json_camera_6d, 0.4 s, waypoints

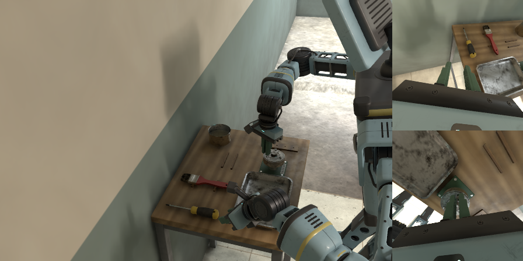R 271 79 1519, 6 82 57, -63 -42 66, 8. L 93 251 1155, -46 32 83, 69 -45 56, 31. Base. Camera 1053, -7 -82 -57
{"right": {"position": [0.271, 0.079, 1.519], "rotation": [-0.777, 0.398, -0.489, -0.627, -0.418, 0.657], "gripper": 0.008}, "left": {"position": [0.093, 0.251, 1.155], "rotation": [-0.557, -0.831, 0.016, 0.693, -0.454, 0.559], "gripper": 0.031}, "base": [0.000, 0.000, 0.000]}

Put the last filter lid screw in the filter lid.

{"right": {"position": [0.271, 0.081, 1.523], "rotation": [-0.771, 0.405, -0.492, -0.634, -0.414, 0.653], "gripper": 0.000}, "left": {"position": [0.093, 0.251, 1.155], "rotation": [-0.557, -0.831, 0.016, 0.693, -0.454, 0.559], "gripper": 0.031}, "base": [0.001, -0.001, 0.000]}
